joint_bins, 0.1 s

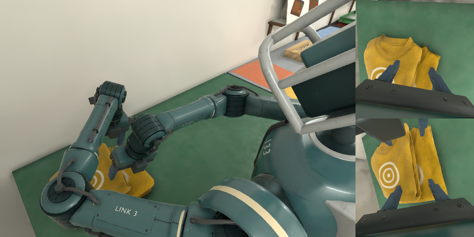R joints 85 -20 -81 72 -122 86 98, 427 240 90, 39 22 -89, -7 -96 -27, 69. L joints 86 37 -77 86 71 -101 -140, 557 229 89, 17 19 -97, -8 -97 -21, 76. Torso joints 259. Base. Camera -24 410 638, 61 -50 -62, -65 -76 -1

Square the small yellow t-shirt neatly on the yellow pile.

127 128 127 129 127 127 129 145 127 128 128 128 127 129 127 168 128 128 128 128
